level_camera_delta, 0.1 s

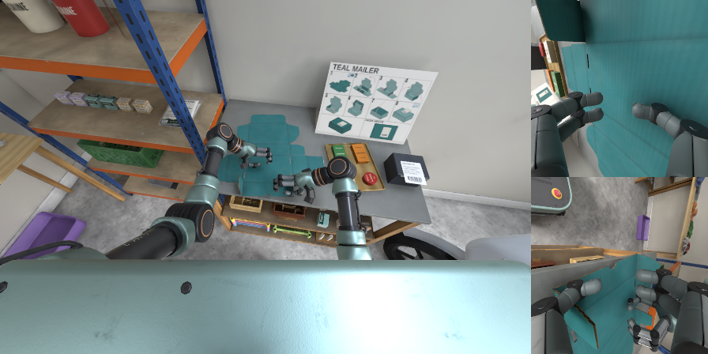R 53 623 305, -77 64 1, -64 -77 1, 41, tips 0 -30 130, 12 28 131, -12 28 131. L -5 659 452, 66 75 1, -75 66 2, 35, tips 0 24 126, 12 -28 131, -12 -28 130. Base. Head 0 60. Camera 688, 0 86 50, 100 0 0

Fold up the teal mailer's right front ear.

R503478521500500514499t500501499i500500501m500500500 L502520496498501495515t500515506i500500500m500500500 B500500500
